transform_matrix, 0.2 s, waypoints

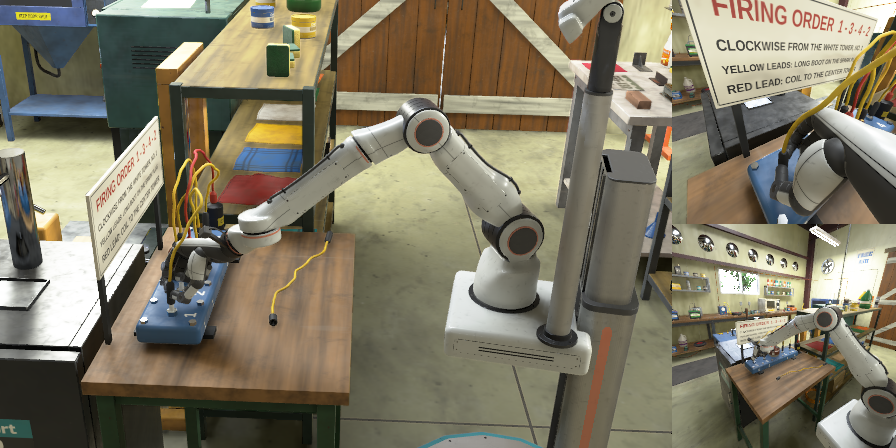R 815 265 110, 40 37 -84, 76 -64 7, 4, tips 26 48 154, 26 82 156, 9 64 89, -14 61 80, -31 59 72. Base. Camera 121 1640 1007, 20 -88 -43, -97 -23 2
matrix: 0.513 0.761 0.398 0.815 0.667 -0.645 0.373 0.265 0.540 0.074 -0.839 0.110; gripper: 0.004; thumb: 0.026 0.048 0.154; index: 0.026 0.082 0.156; middle: 0.009 0.064 0.089; ring: -0.014 0.061 0.080; little: -0.031 0.059 0.072
base: 0.000 0.000 0.000

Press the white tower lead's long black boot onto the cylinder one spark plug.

matrix: 0.513 0.761 0.396 0.815 0.669 -0.644 0.371 0.265 0.538 0.074 -0.840 0.108; gripper: 0.000; thumb: 0.026 0.066 0.146; index: 0.030 0.065 0.147; ring: -0.014 0.061 0.079
